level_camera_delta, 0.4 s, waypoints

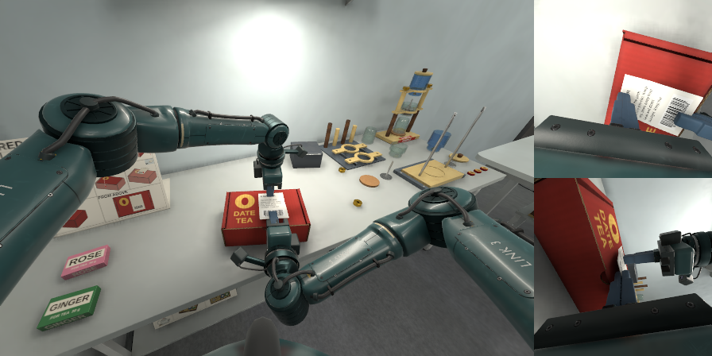R 16 386 346, -9 14 99, -1 -99 14, 0. L 9 385 444, -1 99 14, 8 14 -99, 0. Base. Camera 473, 0 60 80, 100 0 0

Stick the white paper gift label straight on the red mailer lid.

R500498500500500500514 L500504500 B500500500
